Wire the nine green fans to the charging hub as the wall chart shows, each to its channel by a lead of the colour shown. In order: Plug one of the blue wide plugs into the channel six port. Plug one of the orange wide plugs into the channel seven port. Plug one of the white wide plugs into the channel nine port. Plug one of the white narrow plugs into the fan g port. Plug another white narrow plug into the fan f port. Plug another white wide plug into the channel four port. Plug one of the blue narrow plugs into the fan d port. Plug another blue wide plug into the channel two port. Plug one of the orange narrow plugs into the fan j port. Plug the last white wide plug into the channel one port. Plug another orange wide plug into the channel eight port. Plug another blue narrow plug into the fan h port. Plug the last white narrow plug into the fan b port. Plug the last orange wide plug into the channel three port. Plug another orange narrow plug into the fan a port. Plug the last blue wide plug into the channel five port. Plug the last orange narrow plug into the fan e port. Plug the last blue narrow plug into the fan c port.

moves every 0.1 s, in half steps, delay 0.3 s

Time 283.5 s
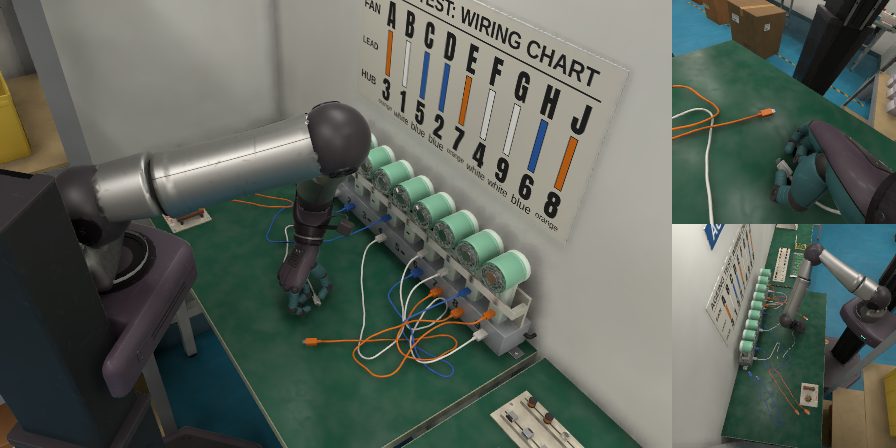C541 R492721447534593490431518429014t517526607i517567608m506544572r490540563l479539557e500602418

hold
hold
hold
hold
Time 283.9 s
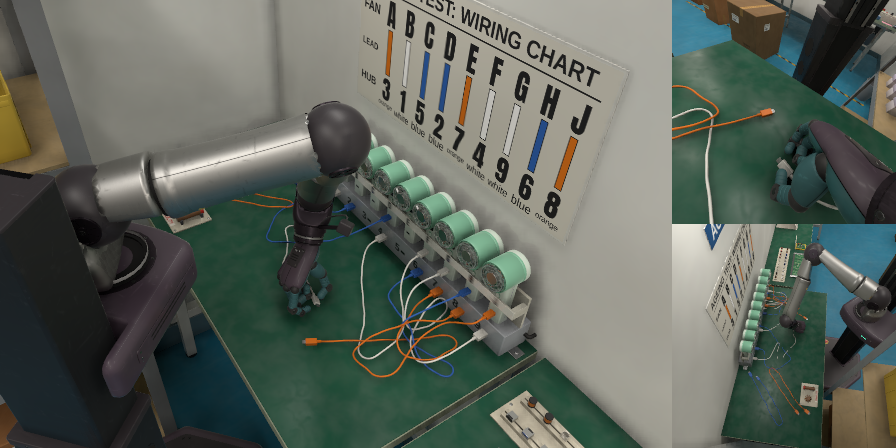C541 R492721447534594490431518430013t517527606i517567608m506543574r490540565l479539559e500602418

hold
hold
hold
hold
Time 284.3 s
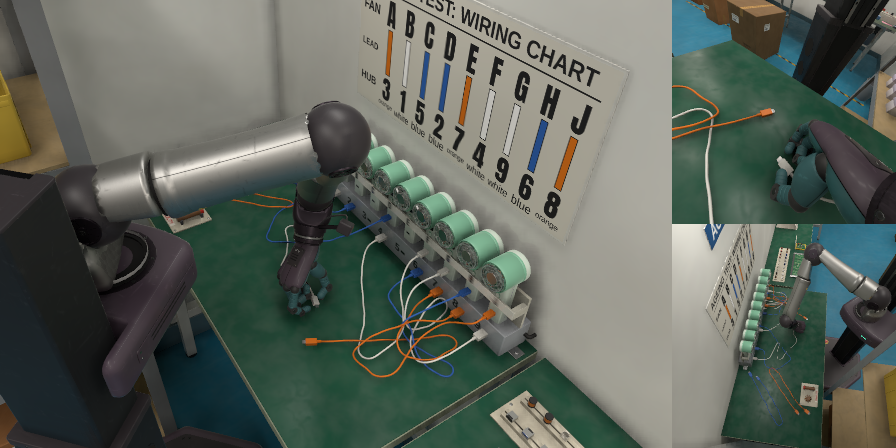C541 R492721447534594490431518430013t517527606i517567608m506544574r490540566l479539559e500602418

hold
hold
hold
hold
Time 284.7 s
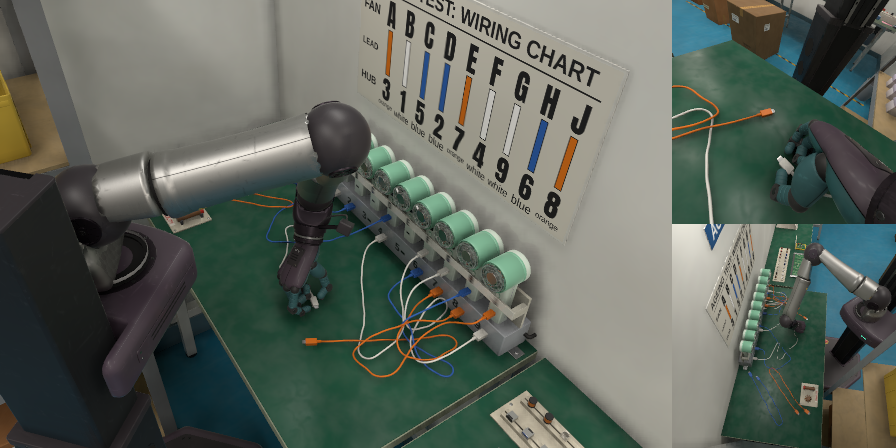C541 R492721447534593490431518430013t517527606i517567608m506544574r490540566l479539559e500602418

R497500501497510503500
R496500505493520506500
R496500509490530509500
R496500509487534510500
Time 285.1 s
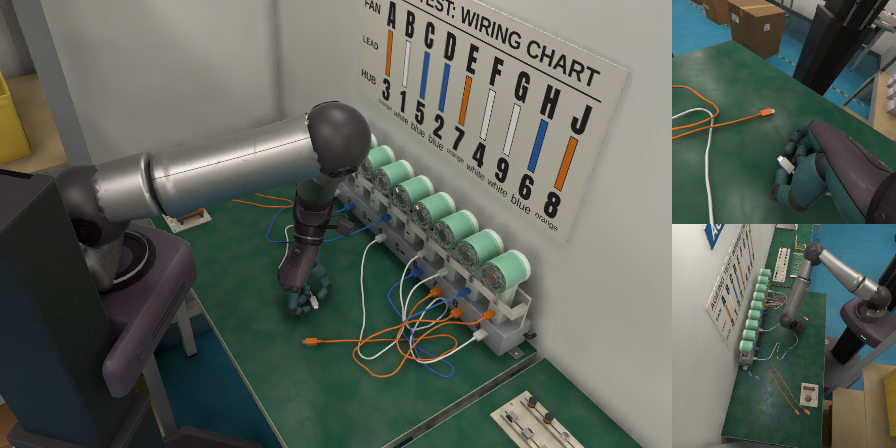C541 R492721447534594490431517430013t517527606i517567608m506544574r490540566l479539559e500602418

R498502510487536510500
R496502509488536513500e508538497
R497502507489536511500
R497500507491532511500
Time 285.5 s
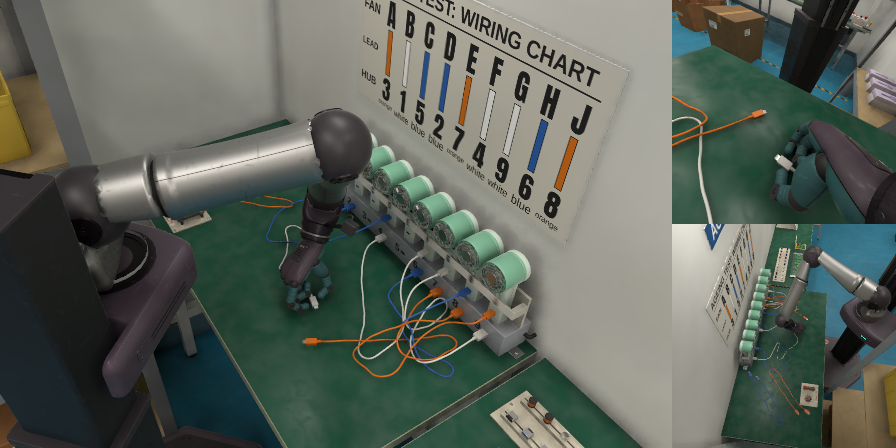C541 R492721448527594480420510441013t517527606i517567608m506544574r490540566l479539559e501606419

R498500506494524509500
hold
hold
hold
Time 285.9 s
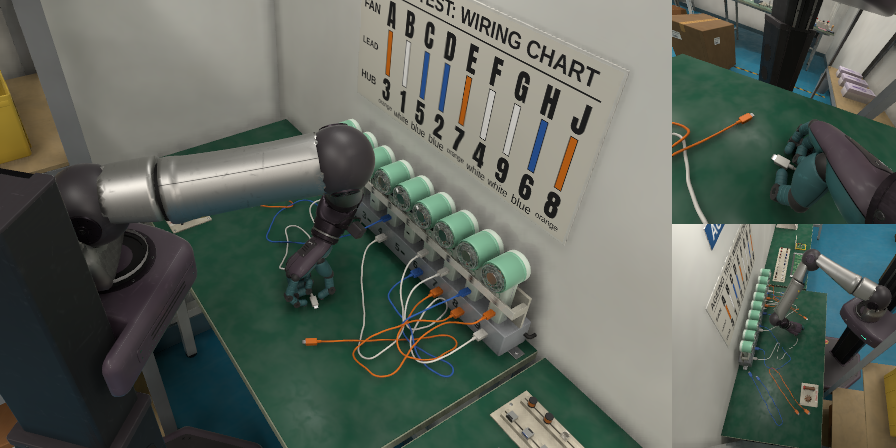C541 R491722449516594470410502457013t517527606i517567608m506544574r490540566l479539559e502611418

hold
R501500503502504494500
R502500505504510491500t501504500i501495500
R502500505504510491500
Ri500495500
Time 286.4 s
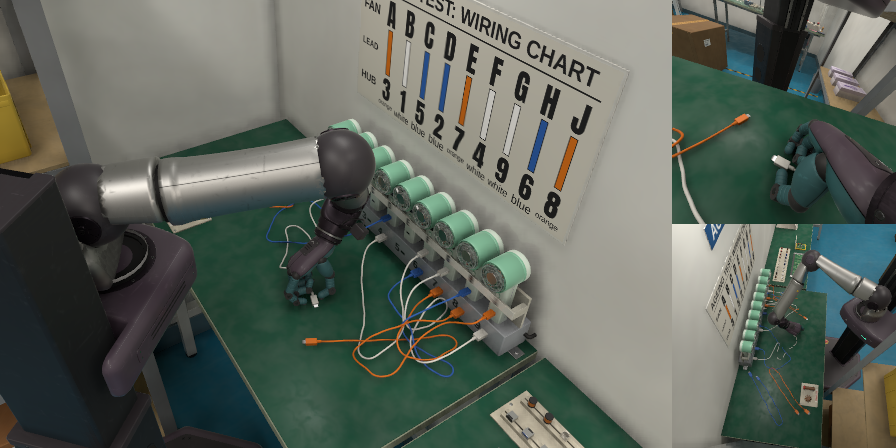C541 R491722450513594469408500461013t517527606i517567608m506544574r490540566l479539559e502613418

R500500500502502496500t500502500i501495500
Rt500502500i501495500
Rt500502500i501495500
Rt500503500i500495500
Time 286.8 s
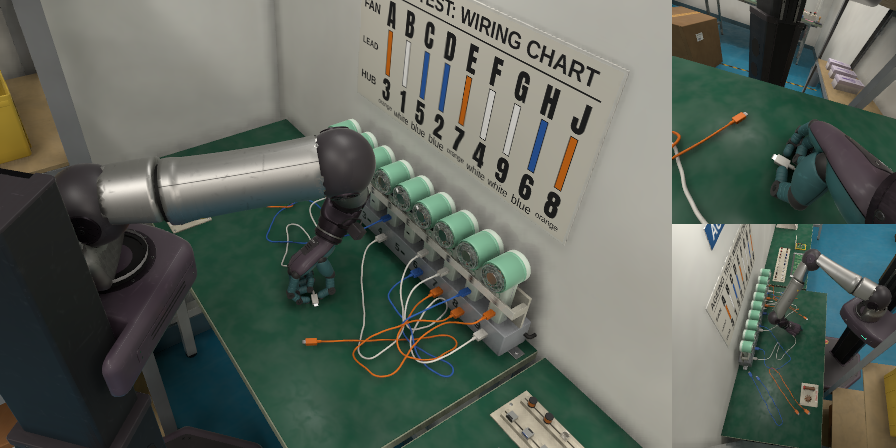C541 R491722451516594470406504465007t518531606i518562608m506544574r490540566l479539559e502612417

Rt500503499i500496498
R498500499t501510495i502490494m500500497r500500498l500500498
Rt502517491i504484490r500500497l501500497
Ri503484490m500500497
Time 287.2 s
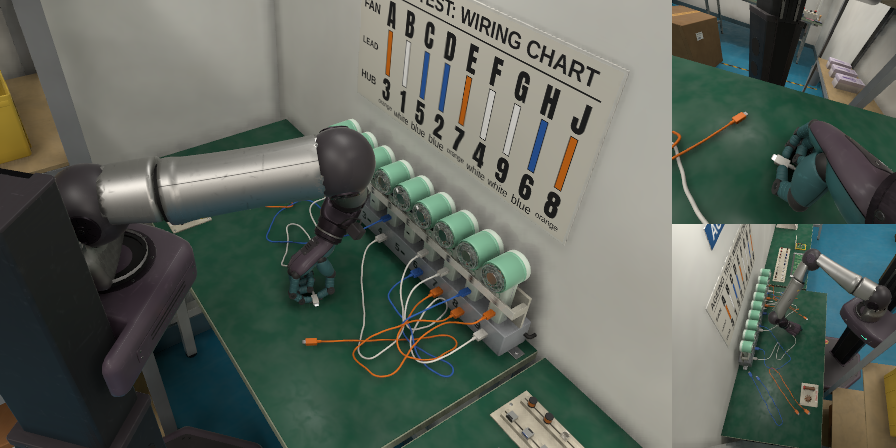C541 R491722450516594470406505465003t518533607i519558608m506544574r490540566l479539559e502611417

Rt501511495i502488494m500500497r500500497l501501497
Rt501509496i502490495m500500497r500500497
Ri501491495m500500497l500500498
Rm500500497r500500497l500500498
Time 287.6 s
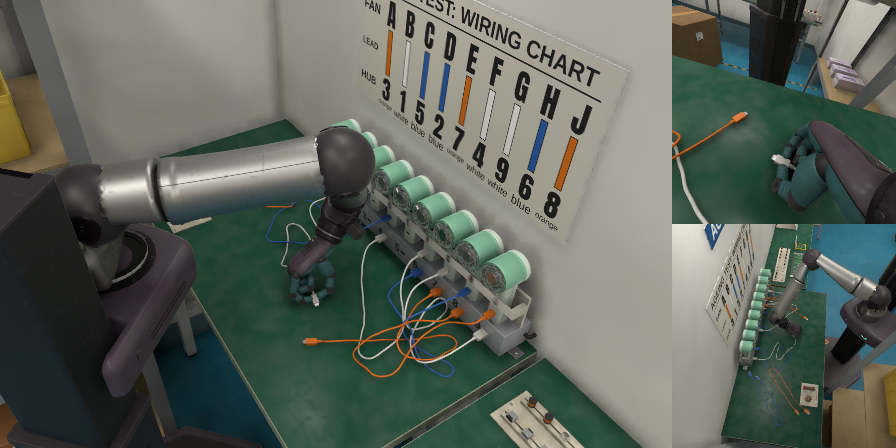C541 R491722451516594470406505465002t518534606i519557608m506544571r491540563l479539557e502611417

Rt501511495i501489494m500500497l500500498
Rt501513494i501487493m500500497r499501497l500501498
R498492499t501515492i502485491m500500497l500501498
R498482499i501486491
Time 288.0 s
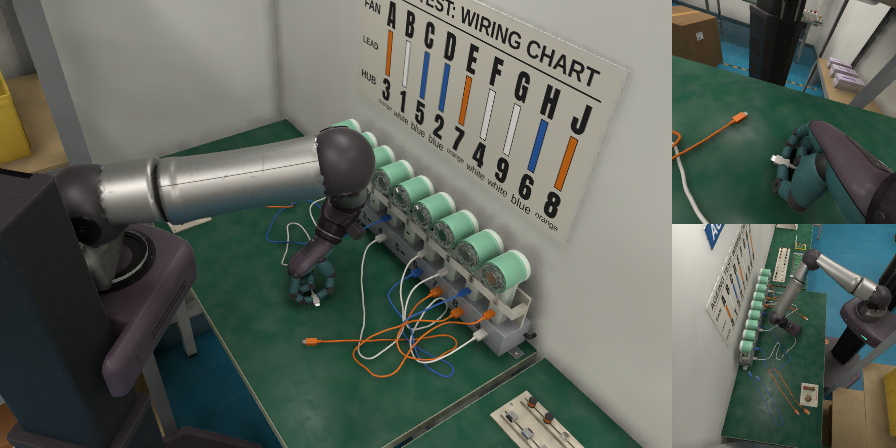C541 R491722451516594470407505465002t518534606i520557608m506544567r491540560l479540554e502611417

R498460499500498500500t501510495i498490494m500501498r500501498l500501498
R497440501500496500500t502509496
R497434514498484499500r500501499l500501499
R496444535496466498500i502490494r500502499
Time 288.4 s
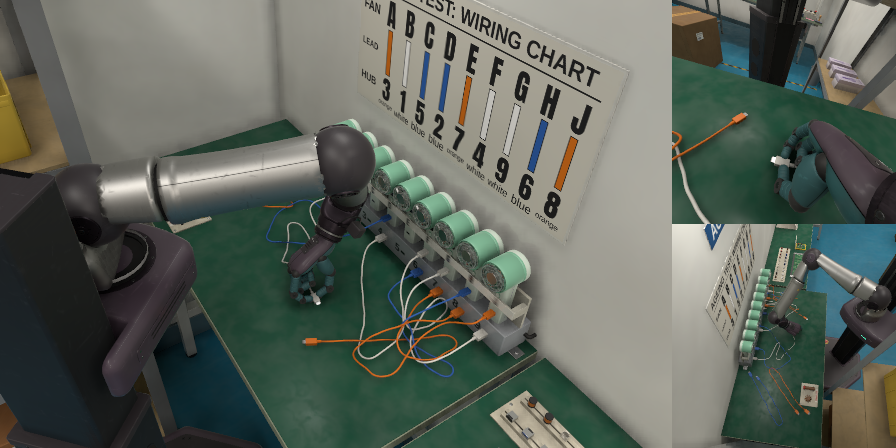C541 R492720451517594470407505465002t516534607i519557609m506544564r490541557l479541552e502611417

R493460553494448500500
R493476566492436499500
R492482568493432497500
R492484568493430497500e470498589
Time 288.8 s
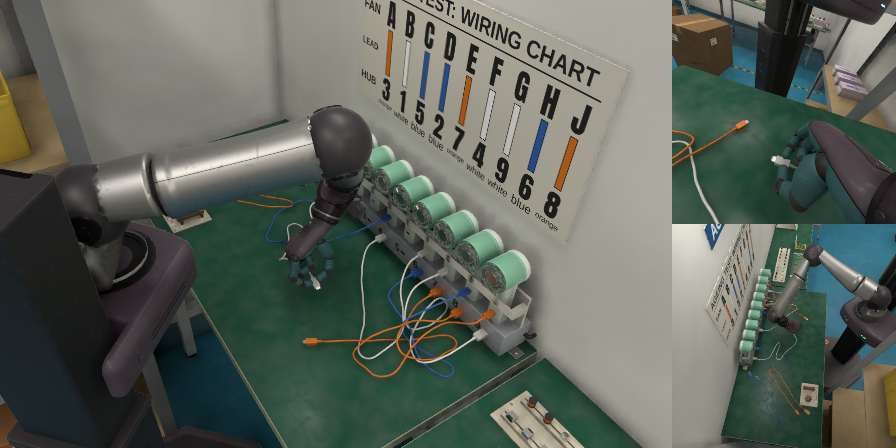C541 R491711454520594471411505454002t516534607i518557609m506545563r490543556l478542551e501604418

R494484569493430495500e469500582
R494482569493430495500
R494482569493430495500
R494482569496432494500
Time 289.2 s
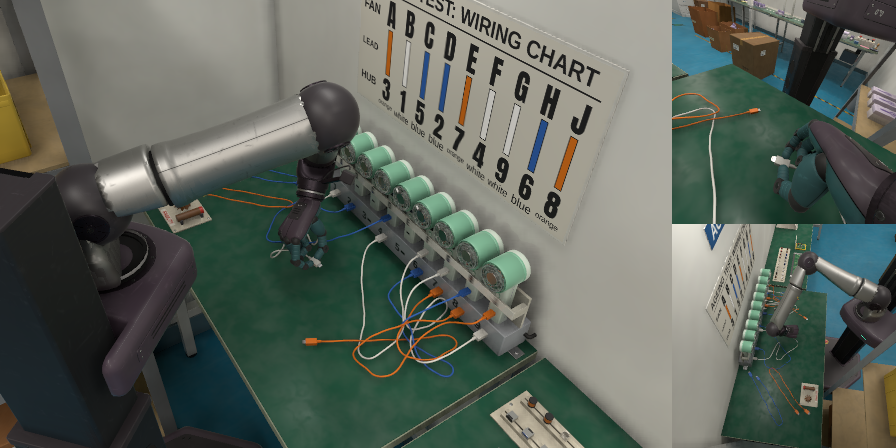C541 R491708465531592477435503424002t516534607i518557609m506545563r490543555l478542551e497603433

R494484567496432494500
R494484567497432492500
R494486567497430492500
R494486569499430493500
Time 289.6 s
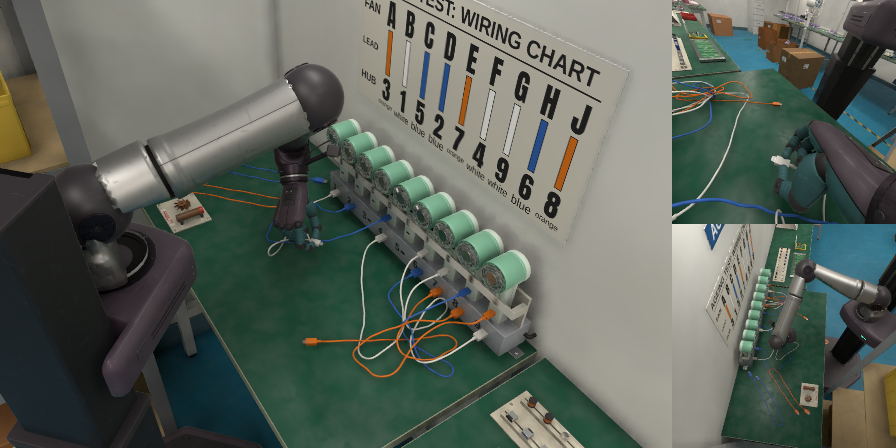C541 R491705477540591488468501405002t516534607i518557609m506545563r490543555l478542551e491602446

R496490569499430493500
R496492568499430493500
R502494570499432493500e477490525
R514496572501438492500t502511495i502489493
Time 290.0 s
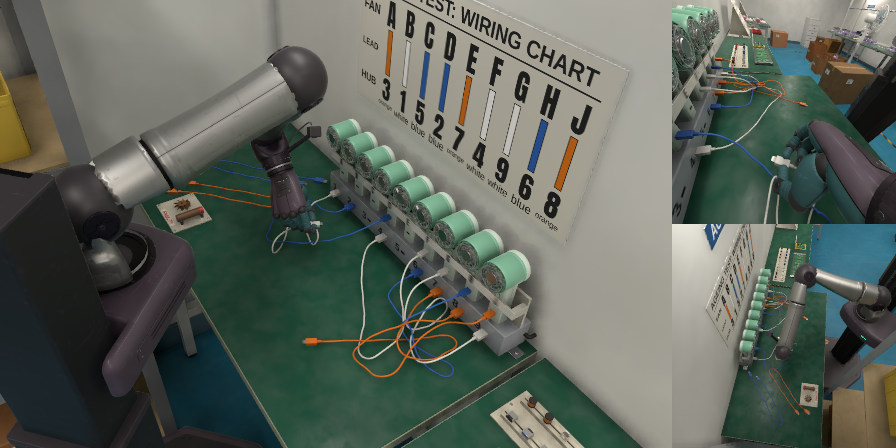C541 R491703489545589503507500400002t516534607i518557609m506545563r490543555l478542551e485599454

R529500572502448494500t502510495i502490494
R543502565502462496500t502512494i502488493
R549504555501476498500t502513493i503487491
R549504544t502515492i503485490
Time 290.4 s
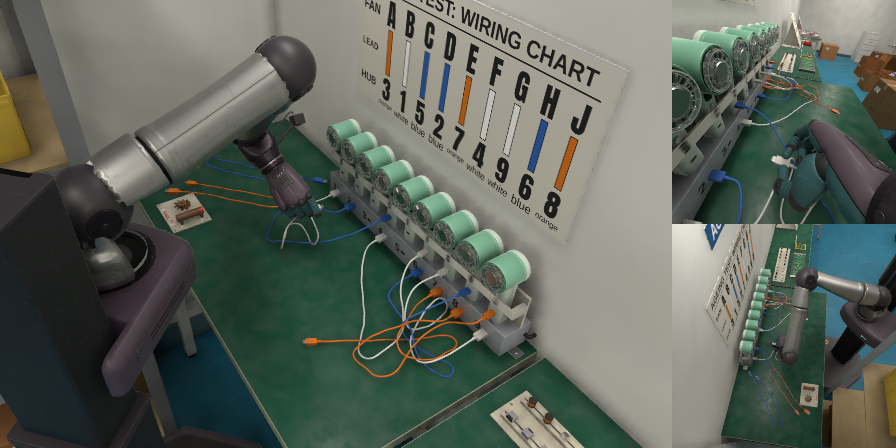C541 R492702502544587520543498410002t517534607i518557609m506545563r490543555l478542551e481597459

R540502529501494498500t502513493i503487491
R526500517t502510495i502490494
hold
hold
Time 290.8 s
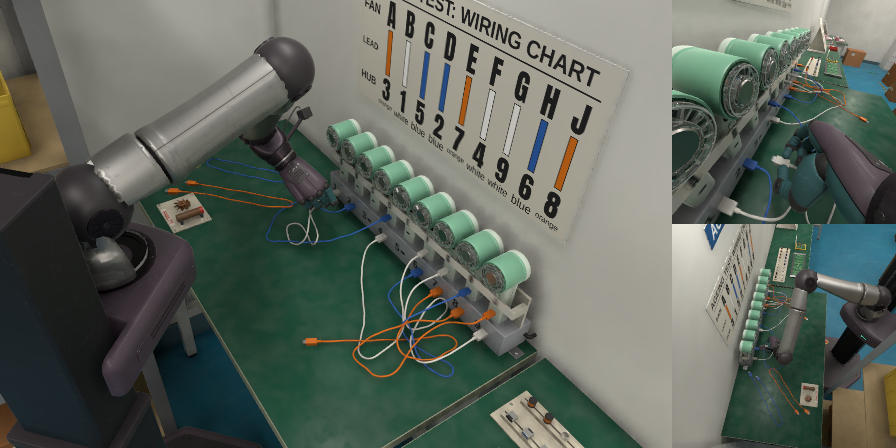C541 R499703511542587526555498417002t517534607i519557609m506545563r490543555l478542551e480598461

hold
hold
R512498507500502500500
R526498515499502497500
R540498525497504497500
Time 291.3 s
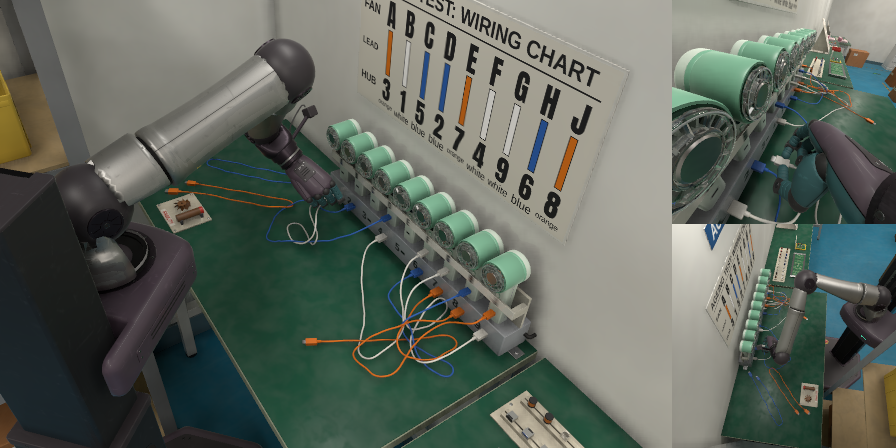C541 R502703513542587526556498417002t517534607i519557609m506545563r490543555l478542551e480599461

R543498526495504496500
R538496524
R529496518
R517498511
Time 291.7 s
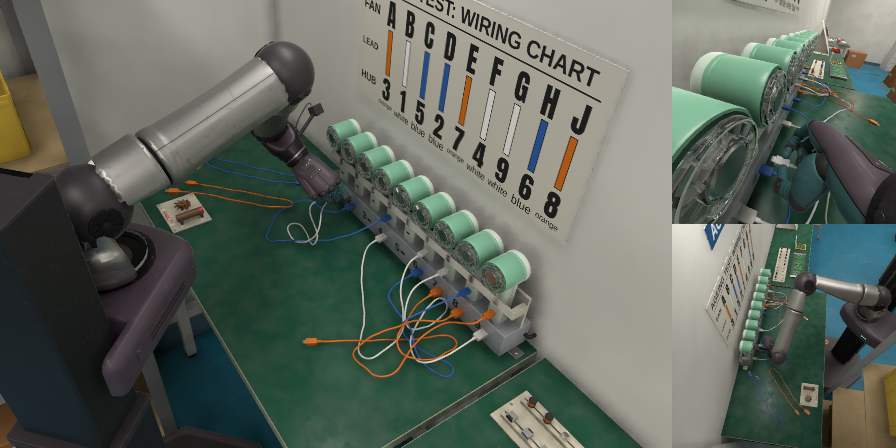C541 R506703515544586525555496416002t517534607i519557609m506545563r490543555l478542551e480601462

R510498506
R505498504502504501500
R504496502502506501500
R504496502502510501500i502489494
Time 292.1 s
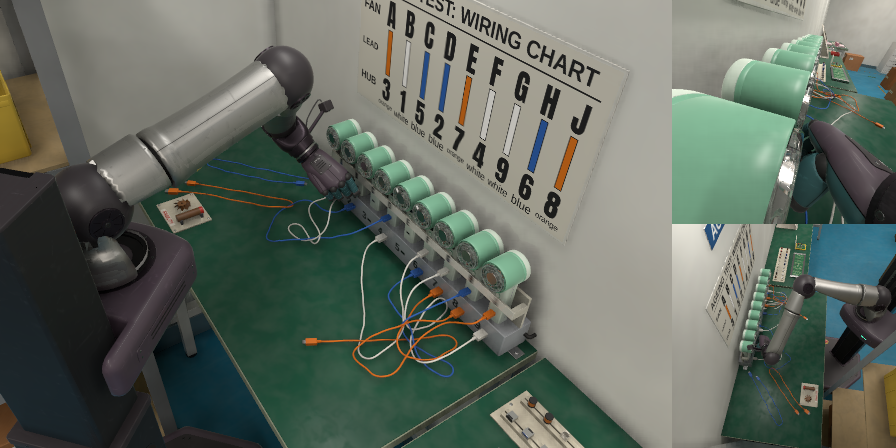C541 R511703518545586523554495416002t517534607i519557609m506545563r490543555l478542550e479603463

R504496502500510500500t502512494i502487493
R505496504500512500500t502514493i502486491
R505496504500510500500t503516492i502484490
R503496503502508501500t504517491i502483488
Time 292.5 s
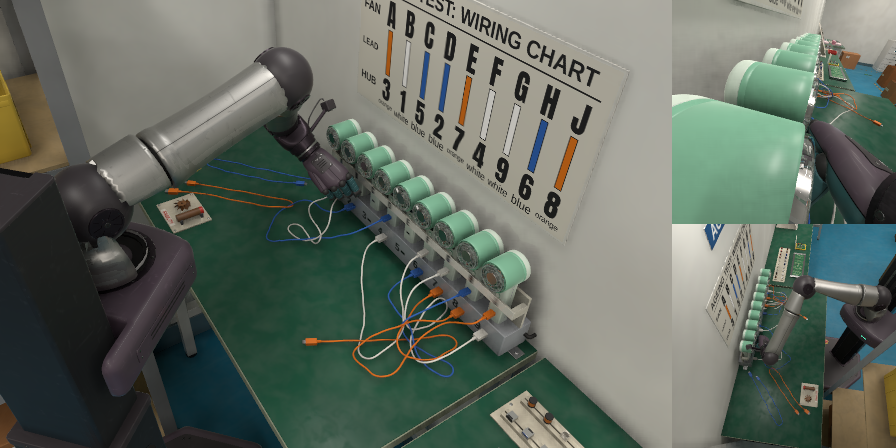C541 R511703518545587522551495414002t517534607i520557609m506545563r490543555l478542551e479604463

Rt504519489i503481486
hold
hold
Rt505518490i504481486
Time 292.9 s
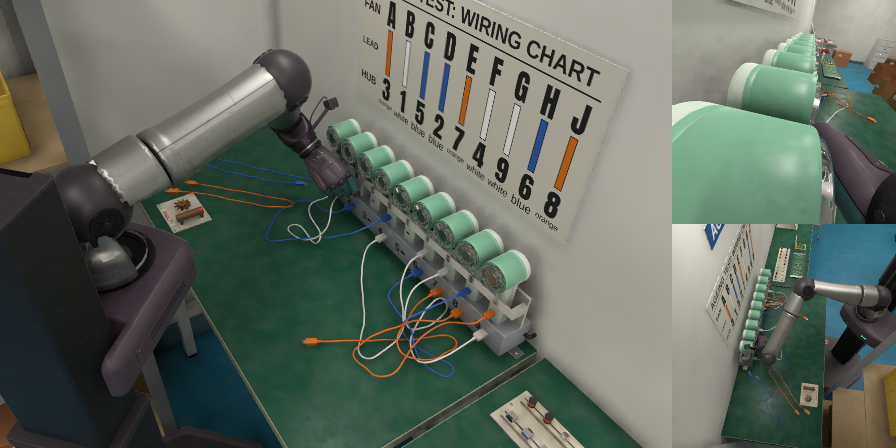C541 R512702519546587520546496411002t515534606i518557610m506545563r490543555l478542550e479605465

R504498502
R506498502
R507498503
R509496504
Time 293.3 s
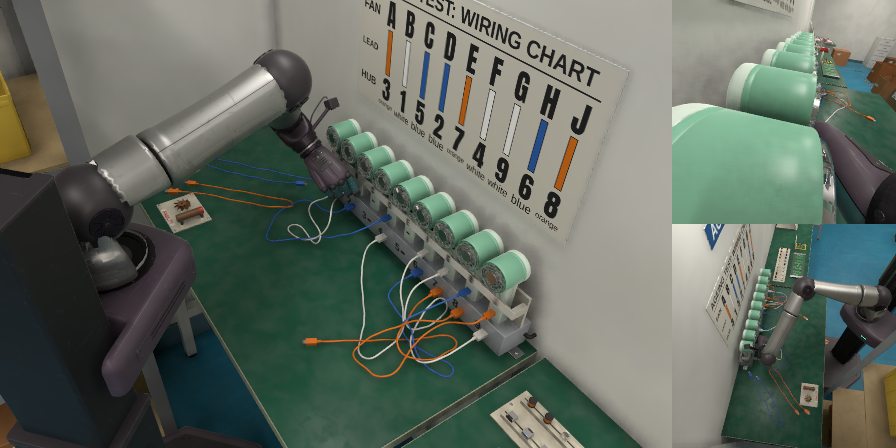C541 R512702519546587520546496411002t515535606i519557610m506545563r490543555l478542551e479605464

R511496505
R512496507
R514496508501500498500
R514496508
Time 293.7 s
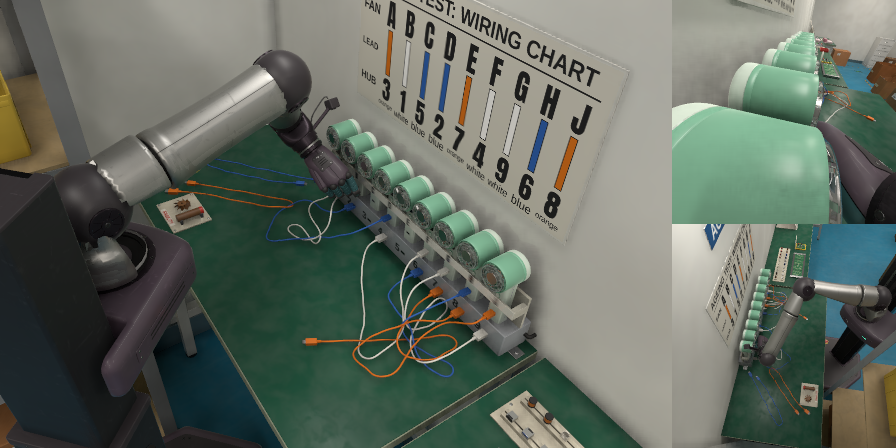C541 R512702519546587520546496411001t515535606i518557610m506545563r490543555l478542551e479605465

R514496508
hold
hold
hold
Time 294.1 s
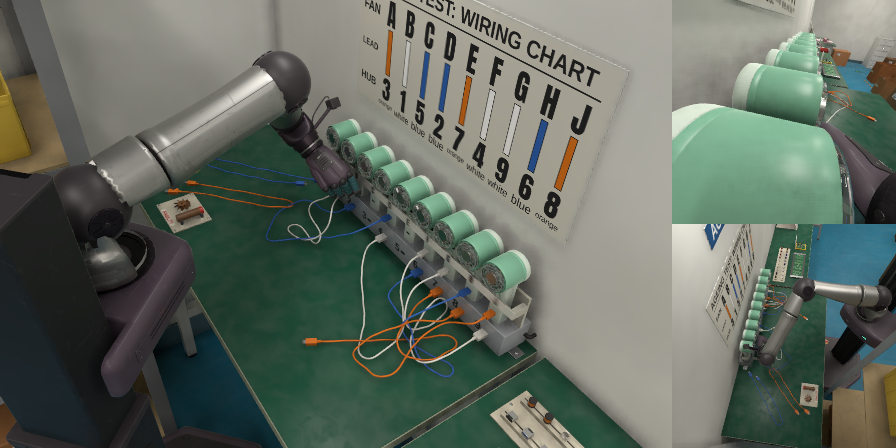C541 R513703520546587519546496411001t514535605i518557610m506545563r490543555l478542551e479606465

R509494504
hold
R509492504
R511492505
hold
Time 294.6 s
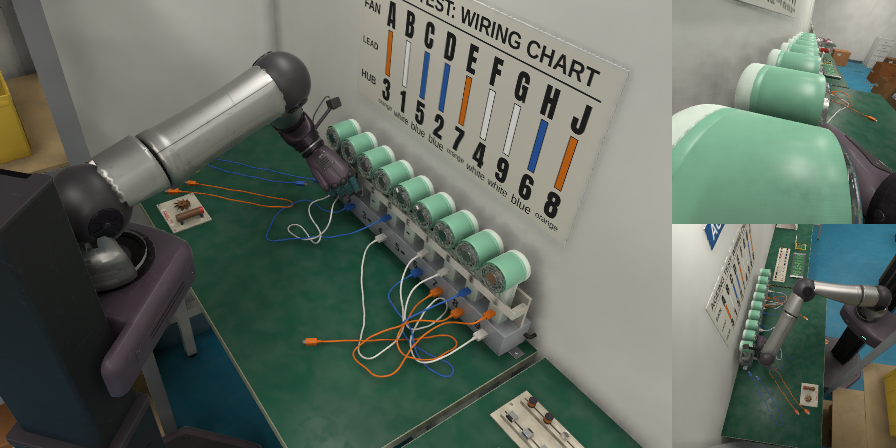C541 R513703520546587520546496411001t514535605i518557609m506545563r490543555l478542550e479606465

R513492505
hold
R509492504
hold
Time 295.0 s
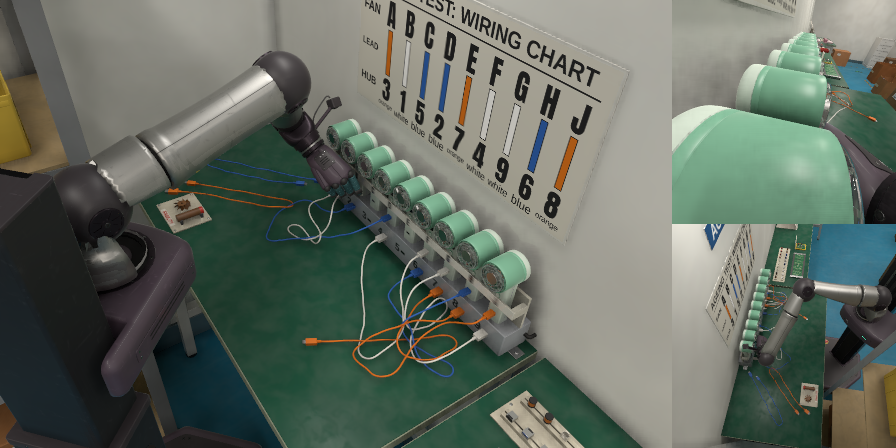C541 R513702520546587520546496411001t514535606i518557610m506545563r490543555l478542551e479606465

Rt507517491
hold
hold
R504494500
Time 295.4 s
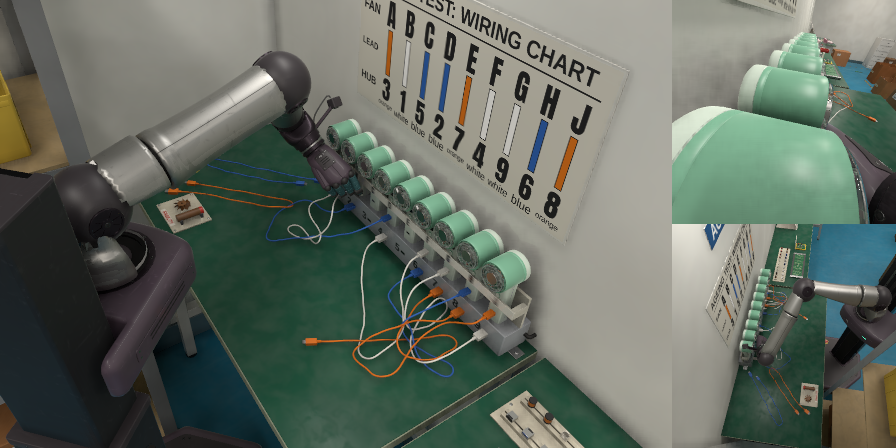C541 R513702520546587519546496411001t514535606i518557610m506545563r490543555l478542550e479606465

R501496498t505513494i503485490
Rt502505498i501494497
R501496498t500499500i500501500
Rt499496501i499503500
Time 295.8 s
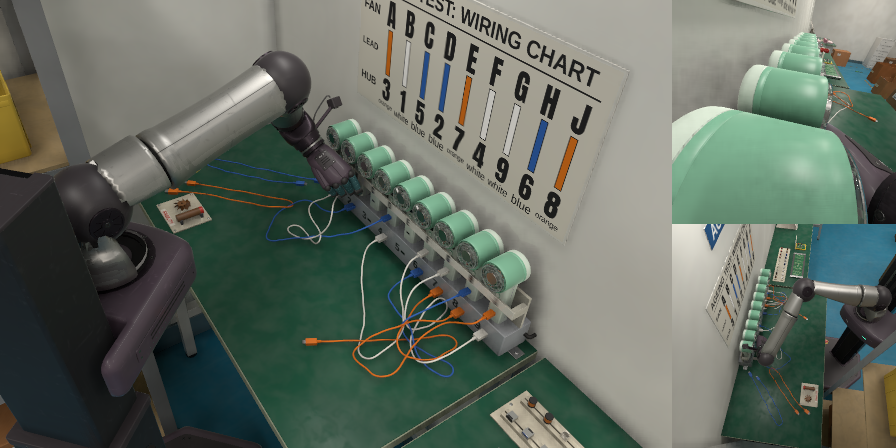C541 R513702520546587520546496411001t515535606i518557610m506545563r490543555l478542551e479606465

Rt499495501i499505499
Rt500490500i498511498m500499505r500498504l500498504
Rt502494499i499509498m500499506r500499503l500499503
Rt502498499i499505499m500500507r500498507l501498506
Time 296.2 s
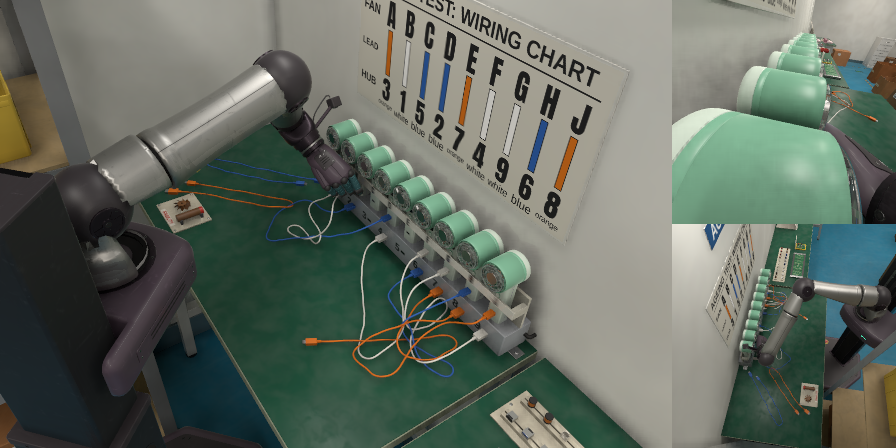C541 R514702520547586520546496411005t515532607i518559610m506545563r490543555l478542550e479606465

R497496497m500500506r500499503l500499502
R490486492t501501500i500499500m500500505r500497504l500500502
R478472485r500499503l500500502
R456460469i500499500m500500502r500499503
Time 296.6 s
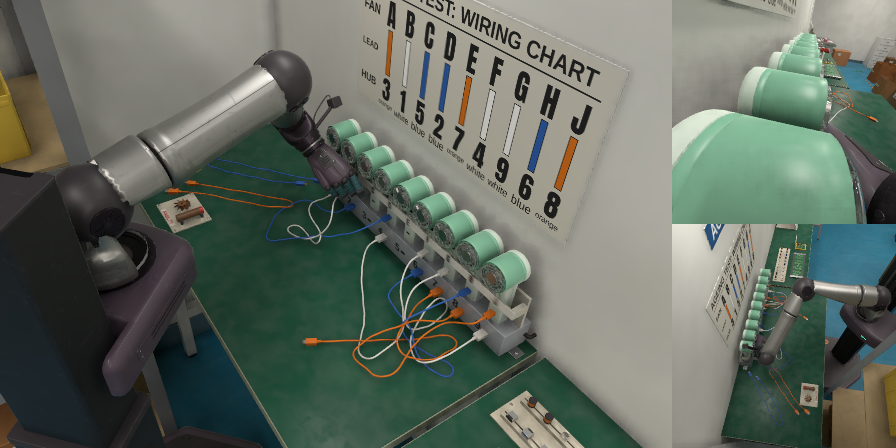C541 R514702520546586520546496411015t516526606i517568608m506544569r490541561l478540555e479606465

R434456460500496500500t500499500i500501500
R410464461499478502500r500500502l500500502e498444480
R393478476498456504500r500501501e492448484
R386498493498434506500r500501501e486456492
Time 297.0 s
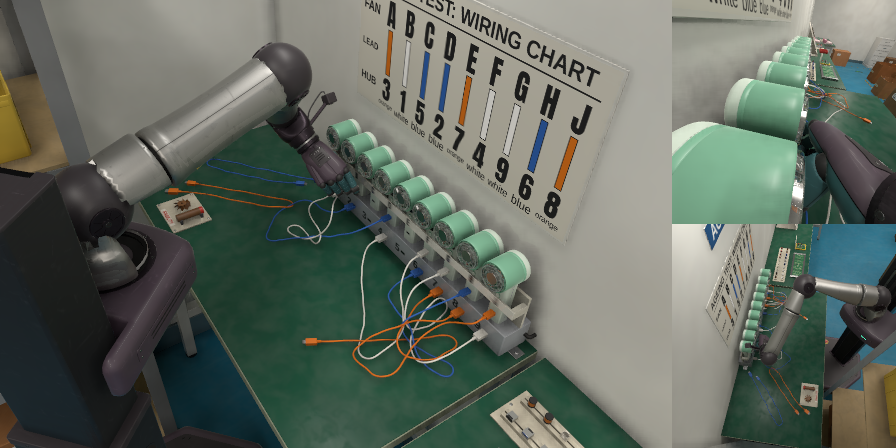C541 R509698517546586520546496411014t517526606i517567608m506544574r490539564l478540558e479602463

R387510508496420505500l501499501e484464498
R387518517496412505500e484472502
R388522521496408505500e485480505
R389522524496406505500e485484505
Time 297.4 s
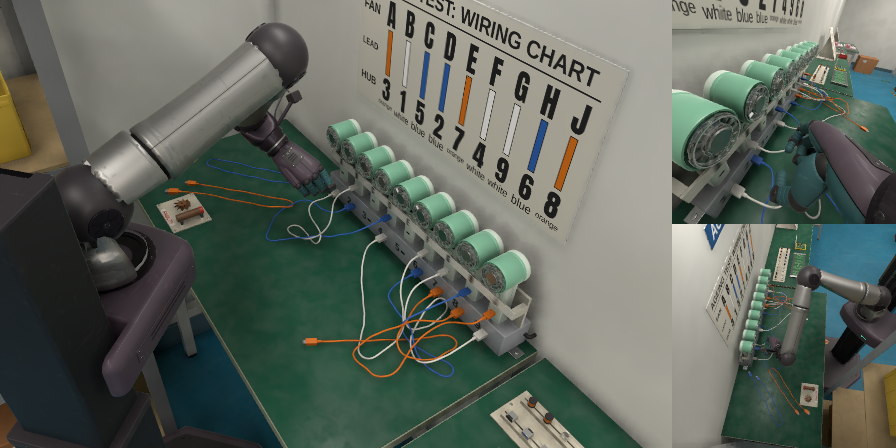C541 R493695515539587530566496425016t517526606i517569608m506544574r490540566l478540559e478593460

R389524524494406504500e487488505
R389524524495408502500e488492508
R389522524495408502500e491496507
R389522524495406502500e493498506
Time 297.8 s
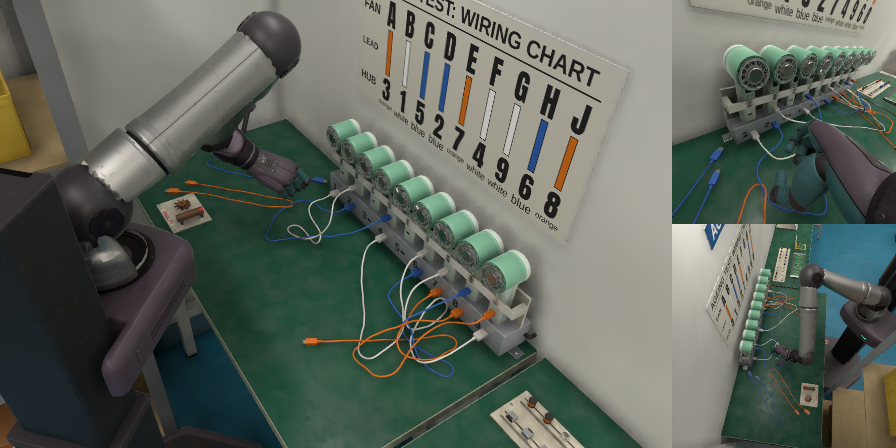C541 R474699519517589542595497468016t517526606i517569608m506544574r490540566l479539560e475589461

R391522525495406502500e493500506
R390522526494406500500e495504507
R390522526494408500500
R390522526494408498500
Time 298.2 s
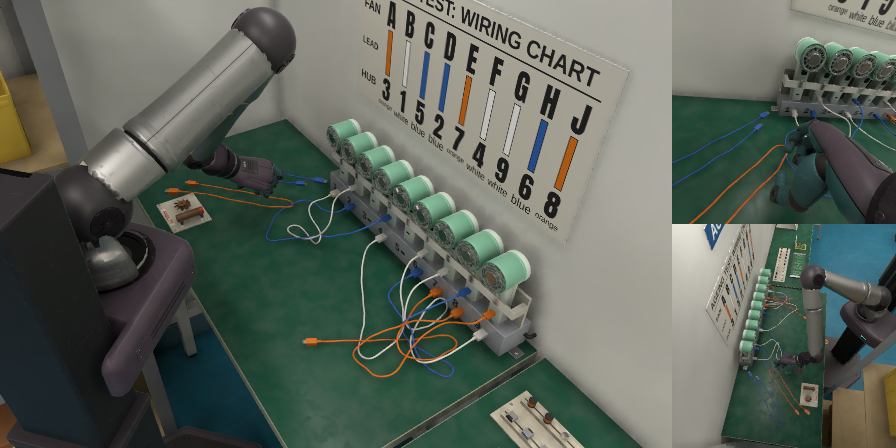C541 R455703524494591542598497520016t517526606i517569608m506544574r490540566l479539560e473588462

R389522528496408498500
R389522528496406498500
R391522529497406497500
R391522529497408497500
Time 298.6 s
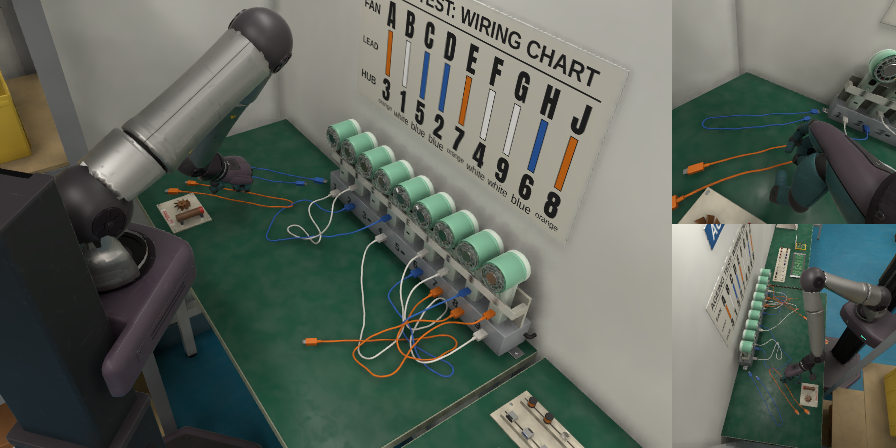C541 R436707528475592530575499566016t517526606i517569608m506544574r490540566l479539560e472588464

R396520527498414495500
R413516523498428495500
R434512519499444497500
R462506513500466500500
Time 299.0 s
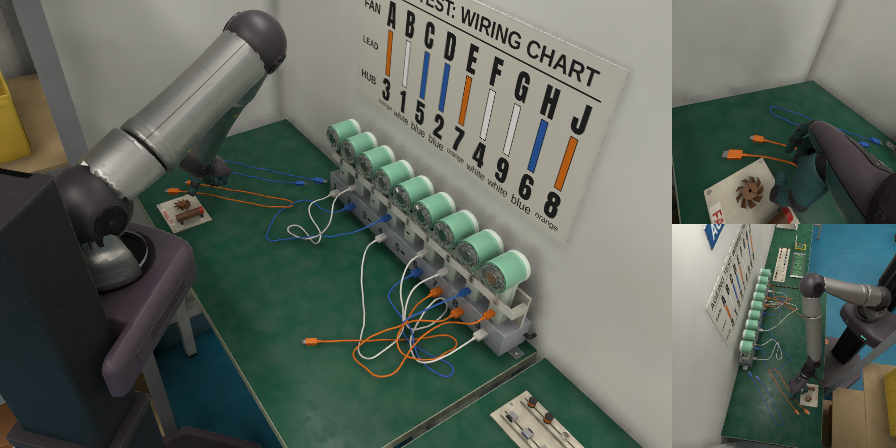C541 R417711532466593511531500595016t517526606i517569608m506544574r490540566l479539560e469591468

R483502506
hold
hold
hold
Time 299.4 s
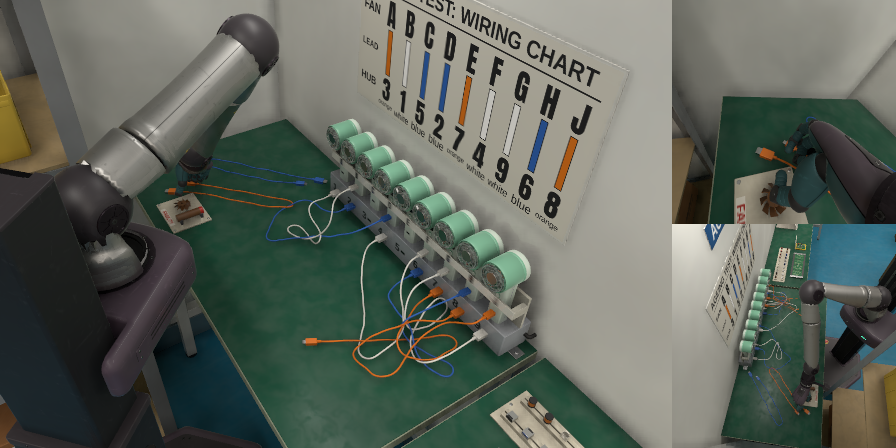C541 R407713535466594500501500600016t517526606i517569608m506544574r490540566l479539560e466594472

hold
hold
hold
R502498501
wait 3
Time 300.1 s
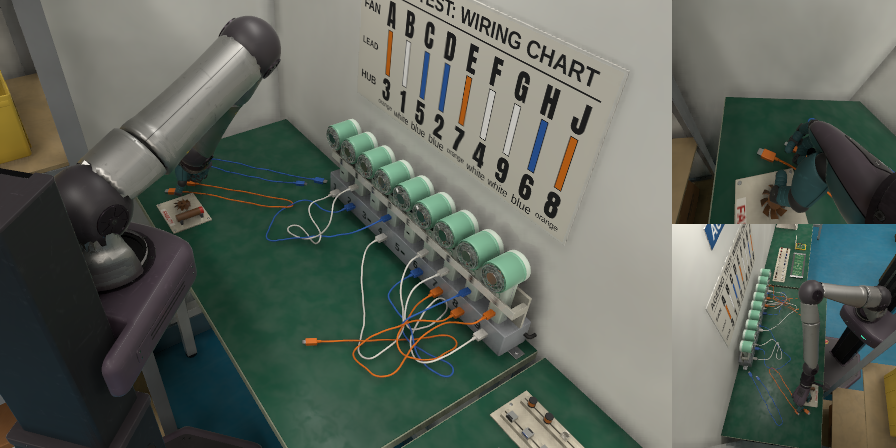C541 R406713535465594500500500600016t517526606i517569608m506544574r490540566l479539560e466595472

R489508506i500499500
R478520513501498498500t500503500i500497499m500500499r500500499l500500499
R469534518t500500501i500499500m499500500r499500500l500501500
R471538518t500503500i500497499m500500499r500500499l500500499
R479538513t500499500i500501500m500500501r500500501l500500501
